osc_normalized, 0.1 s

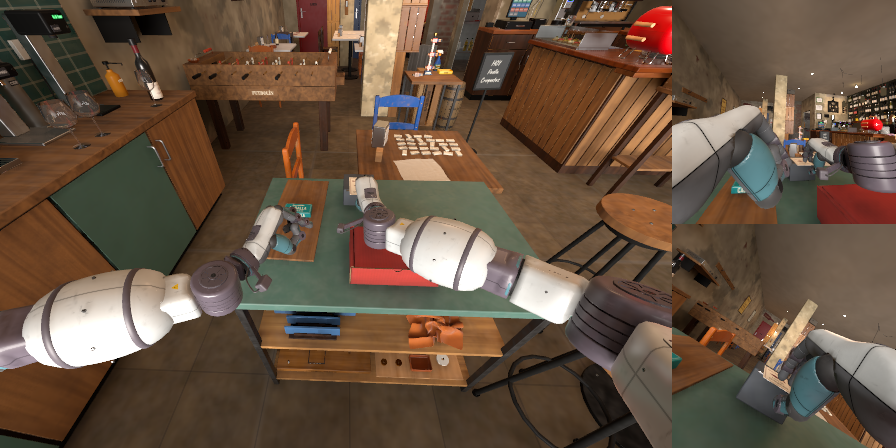R 920 113 887, 69 18 -71, 68 19 71, 26, tips 22 35 153, 30 81 155, 5 81 155. L 653 214 964, 70 -50 -51, -69 -31 -65, 0, tips 30 -55 100, 26 -61 154, 8 -54 93. Head 15 42. Camera 214 21 1405, 71 18 -68, 25 -97 0

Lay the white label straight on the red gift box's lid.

[0.050, 0.012, 0.001, -0.003, 0.004, 0.018, 0.63, 0.001, -0.006, 0.000, 0.000, 0.014, 0.000, 0.000, 0.011, 0.000, 0.000, 0.000, 0.000, 0.000, 0.000, 0.000, 1.00, 0.000, 0.000, 0.000, 0.000, 0.000, 0.000, 0.000, 0.000, 0.000, 0.000, 0.000]
